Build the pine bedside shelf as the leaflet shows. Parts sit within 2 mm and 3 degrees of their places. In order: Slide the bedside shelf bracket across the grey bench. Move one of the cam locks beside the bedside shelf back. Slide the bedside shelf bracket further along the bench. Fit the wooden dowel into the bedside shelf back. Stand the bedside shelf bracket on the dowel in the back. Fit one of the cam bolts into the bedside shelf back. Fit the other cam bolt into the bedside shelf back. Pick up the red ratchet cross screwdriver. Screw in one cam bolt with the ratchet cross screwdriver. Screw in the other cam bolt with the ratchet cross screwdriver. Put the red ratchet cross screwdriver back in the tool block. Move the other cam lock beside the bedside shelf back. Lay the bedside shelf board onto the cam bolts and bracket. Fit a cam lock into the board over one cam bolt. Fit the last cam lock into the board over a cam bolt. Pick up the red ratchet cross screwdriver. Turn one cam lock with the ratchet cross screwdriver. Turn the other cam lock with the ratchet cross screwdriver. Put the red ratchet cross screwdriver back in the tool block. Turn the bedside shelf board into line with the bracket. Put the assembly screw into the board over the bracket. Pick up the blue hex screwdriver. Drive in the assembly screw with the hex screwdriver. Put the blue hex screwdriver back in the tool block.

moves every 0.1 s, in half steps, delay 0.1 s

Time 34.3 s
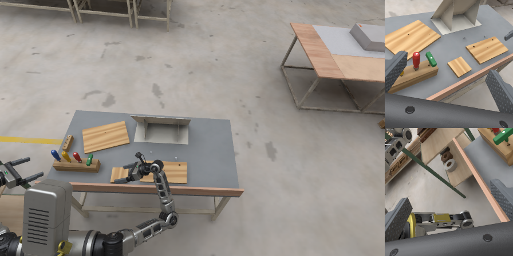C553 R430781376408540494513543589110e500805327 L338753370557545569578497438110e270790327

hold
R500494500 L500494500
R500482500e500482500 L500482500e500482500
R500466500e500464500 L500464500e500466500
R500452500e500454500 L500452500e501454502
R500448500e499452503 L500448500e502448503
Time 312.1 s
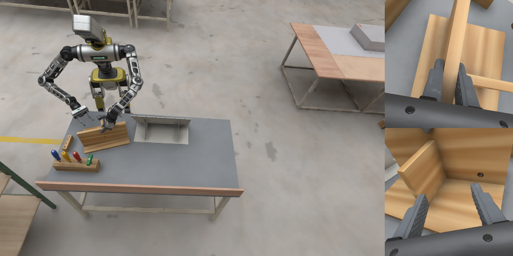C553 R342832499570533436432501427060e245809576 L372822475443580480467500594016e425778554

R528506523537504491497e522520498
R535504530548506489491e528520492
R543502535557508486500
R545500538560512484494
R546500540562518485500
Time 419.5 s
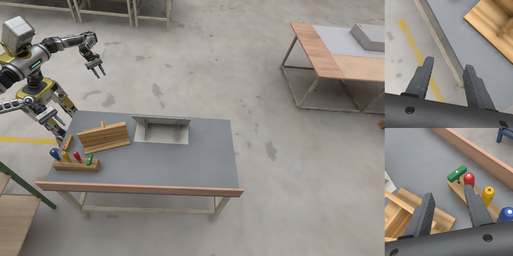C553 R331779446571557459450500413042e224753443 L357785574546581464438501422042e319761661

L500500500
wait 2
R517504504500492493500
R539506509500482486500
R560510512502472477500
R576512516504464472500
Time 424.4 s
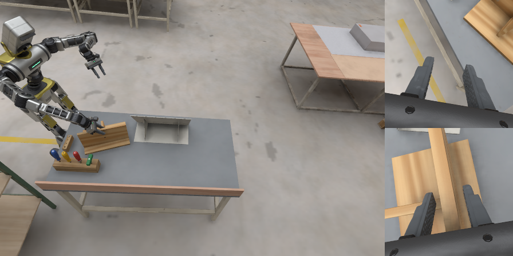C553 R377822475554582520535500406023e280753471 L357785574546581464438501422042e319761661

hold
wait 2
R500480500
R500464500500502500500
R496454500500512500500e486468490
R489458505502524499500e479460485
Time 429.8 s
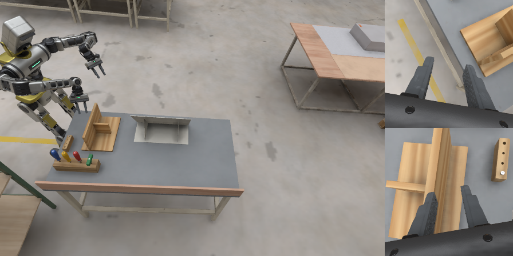C553 R338805498516584448406496466034e280735480 L357785574546581464438501422042e319761661

R451516462514472508497
R438536454520466513500
R430554447528460518500e407526412
R428572448532456525500
R433582452533456527500
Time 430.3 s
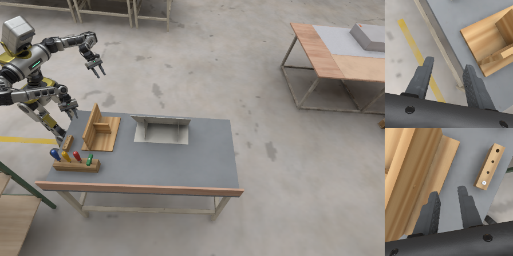C553 R324812487519593467420495440026e263737459 L357785574546581464438500422042e319761661

R445584461531460528500
R457574468527466525500
R468558480519472519500
R479540485513480513500
R489520493507490507500
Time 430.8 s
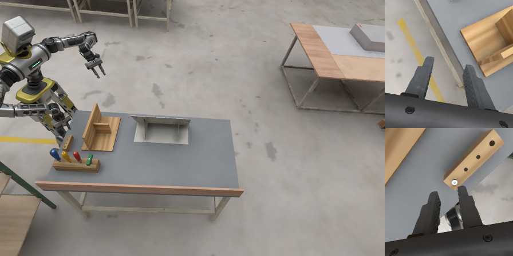C553 R310832477503600497446499416026e249750448 L357785574546581464438501422042e319761661

R496506498
hold
hold
R500516500
R500532500
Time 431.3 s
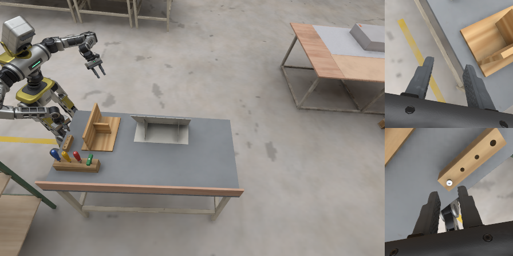C553 R309835476500600500450500413026e249751448 L357785574546581464438501422042e319761661

R499540498
R499540498e512510504
R500538500
R500532500
R500520500e499516498
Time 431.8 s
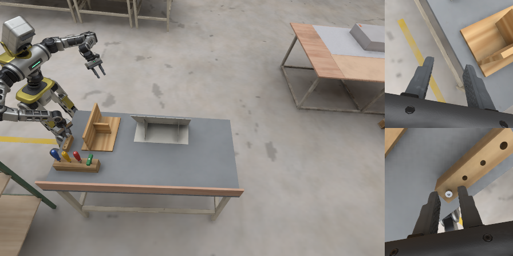C553 R309845476500600500450500413026e252755449 L357785574546581464438501422042e319761661

hold
hold
hold
R500500500500500500495
hold
R500500500500500500495
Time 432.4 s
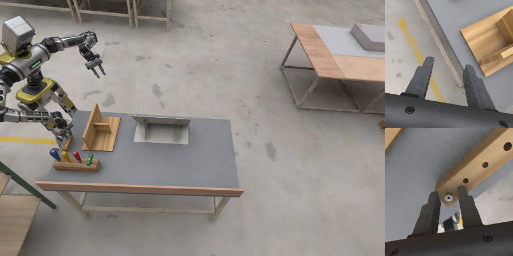C553 R309847476500600500450500413022e252757449 L357785574546581464438501422042e319761661

hold
R500500500500500500495
hold
R500500500500500500497
hold
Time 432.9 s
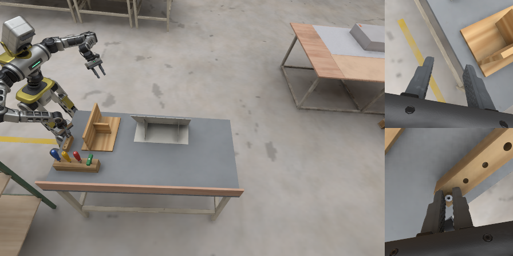C553 R309847476500600500450500413012e252757449 L357785574546581464438501422042e319761661

R500500500500500500497
hold
hold
hold
R500484500 L499508479500506500500
R500470500 L495516458500514500500
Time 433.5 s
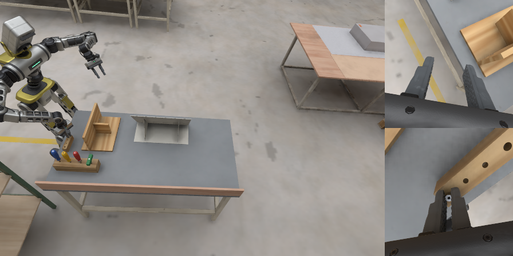C553 R309847476500600500450500413008e252757449 L357785574546581464438501422042e319761661

R500462500 L493522439500520500500
R500460500 L494522433500522500500
R500462500 L493520443500520500500
R500466500 L493516455500516500500
R501462502500498500500 L493516455500516500500
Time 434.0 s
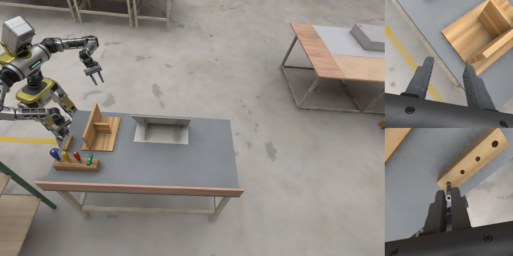C553 R309837476500600500450500413008e249753448 L356790559538582457425501434042e324764652

R503460501500496500500 L494518449500518500500
R509468499502488496500 L495518451500516500500
R516478499506478491500 L494516457500514500500
R523482500509466485500 L494516457500514500500
R529484501513456480500 L494516452500516500500
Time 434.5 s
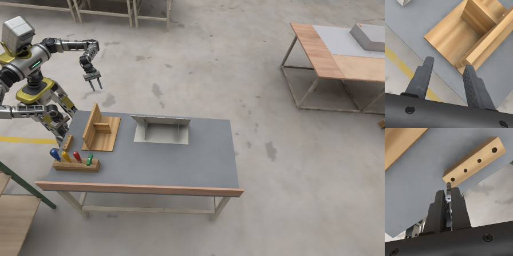C553 R311828476505600504461505408008e246751447 L354795546532582452416501446042e327766643

R534482505513450475500 L494516452498516501500
R536480508513446471500e482506494 L493516455498516501500
R535482514511446465500e477506493 L494516457499516498500
R532484518510450459500 L496516455499516498500
R530488526508454453500 L495516454500516500500
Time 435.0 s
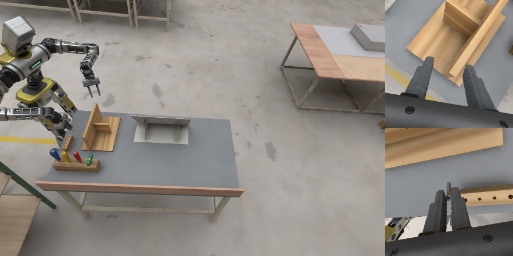C553 R320823479525594522511520403008e241753445 L353799533524582447409501459042e329769633

R529492531506458449500 L494516452500516500500
R525496536505464447500 L493516455500514500500
R519500538503472448500 L494516457500514500500
R514502534500480455500 L493516455500516500500
R511504529500484462500 L494518452500516500500
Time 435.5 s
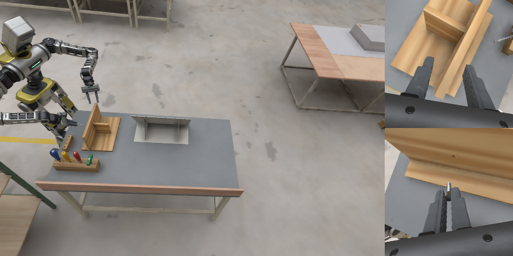C553 R327822488555574539550509414008e232760443 L352804521516582445404500473042e329771622

R506504525501490467500 L495516454500516500500
R504506521500492469500 L495514458500514500500
R505510523497494469500 L492516458500516500500
R507512522495496465500 L493518450500518500500
R503512524498496466500 L494516452498516501500
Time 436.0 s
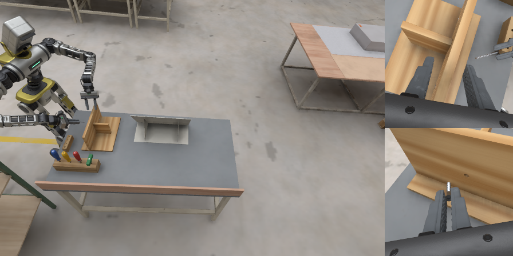C553 R329824494571555544557491419008e229765443 L350808509507582443401500488042e328773610

R502508518498498473500e478560507 L495510470497510499500
R503508512493500478500e469576510 L497506483499506498500
R501508506492502479500 L500504488500504500500
R501508506495502480500 L499504487500504500500
R501508506495502480500 L499504487500504500500
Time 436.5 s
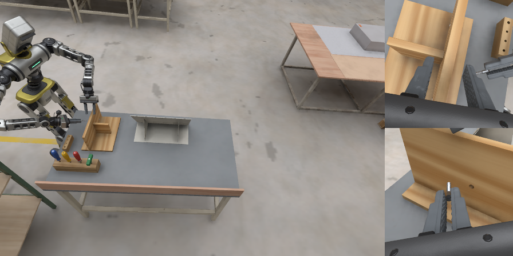C553 R329826498582539543554475420008e224779445 L349811502502582442400500496042e326774602

R501510506495502480500 L497506488500504500500
R503512505491504478500 L499504491
R505514504486508473500
R503516501485510472500
R503516498482512471500
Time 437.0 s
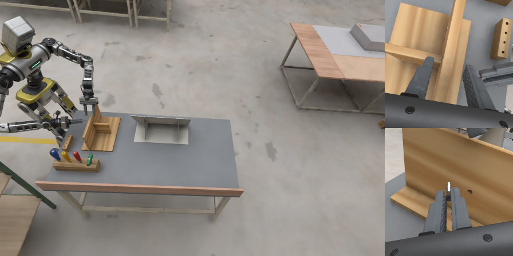C553 R330829500590523537543457421008e216798453 L349812499501582442400500498042e325774599

R506520491471520469500
R507528484461528468500
R505528481458532474500
R505524478462530481500
R504518483471524487500
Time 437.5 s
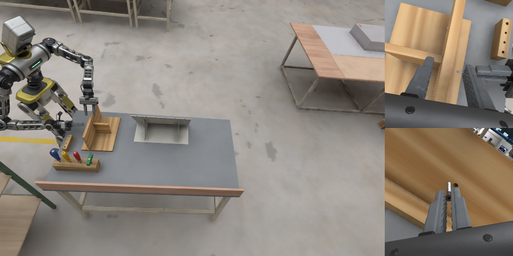C553 R331835496599505512512427433008e206823480 L349811499501582442400500498042e325774599

R503512489480516491500
R502506496488508496500
hold
R500500500
hold
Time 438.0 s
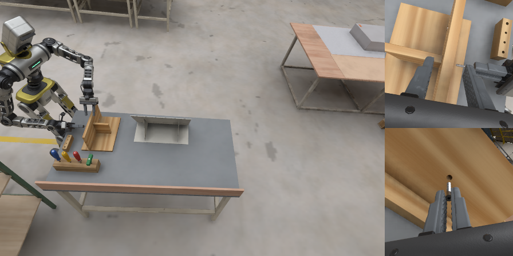C553 R332838494600501501501418443008e205829494 L349812499501582442400500498042e325774599

L500502500
L501514490
L501526483500502500500
L500534477
L500534477
L500532477
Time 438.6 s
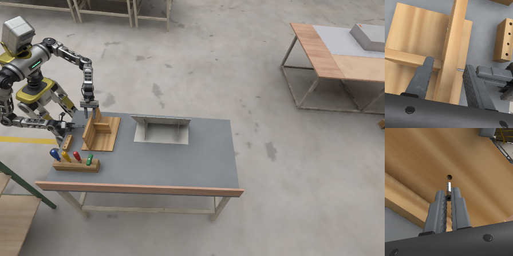C553 R332838494600501501502418443008e205829494 L349817495500582442400500499042e323776595

L500526481
L500516488
hold
hold
L501500502502500499460
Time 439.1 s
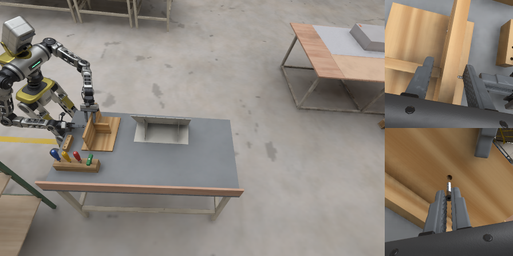C553 R332838494600501502502418443008e205829494 L349822492500582442400500499042e320778590

L500500500502500499460
L500500500500500500476
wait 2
L500508500
L500516500
hold
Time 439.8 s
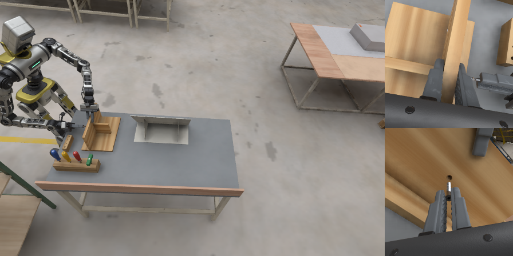C553 R332837494600501502501418443008e205829494 L349822492501582443400500499016e320777590

hold
R514500500 L498522501
R527496502502502499500 L497524499
R529496501 L497526499
R523500500500500500500
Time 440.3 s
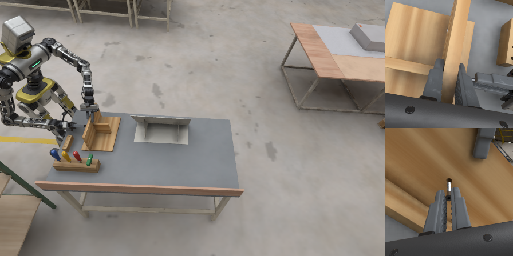C553 R335837495600500501501418442008e208830495 L349822492501582443400500499016e320777590

R521502499
R521500499
R523500500
R522502498
R513502499
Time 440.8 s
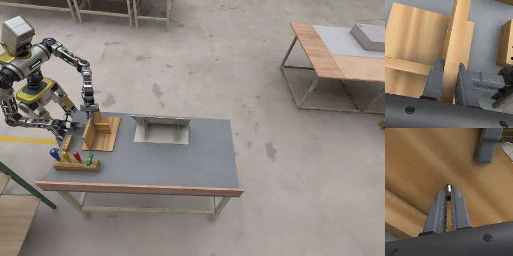C553 R341837495600500501501418443008e213831495 L349822492501582442400500499016e320778590

hold
R504500500
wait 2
R504500500528500499500
R506500499558500499500
R506500499570500499500
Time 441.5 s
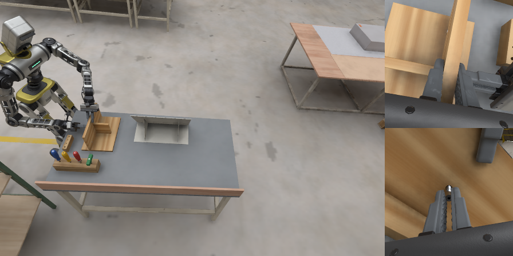C553 R341837495600500501501423437008e215831495 L349822492501582442400500499016e320778590

R506500499571500501500
R506500499571500501500
R506500499573500500500
R506502499573500500500
R506502499568500500500
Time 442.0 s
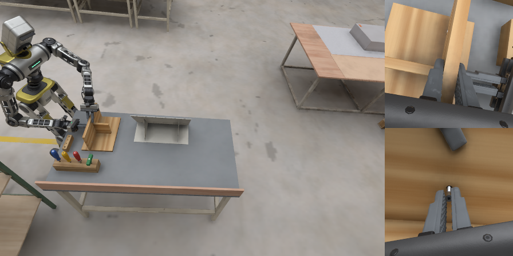C553 R342837495600500501501477403009e215831494 L349822492501582442400500499016e320778590

R506500499542500500500
R506500499516500499500
hold
hold
R506500499500500500515
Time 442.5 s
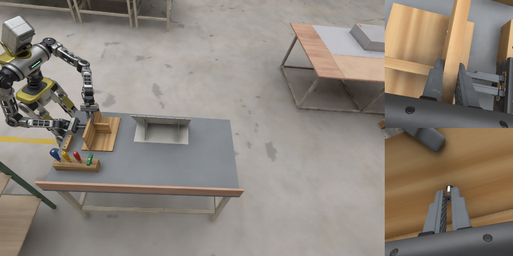C553 R342837495600500501501508400009e215831494 L349822492501581442400500499016e320778590

hold
hold
hold
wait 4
R501504497
hold
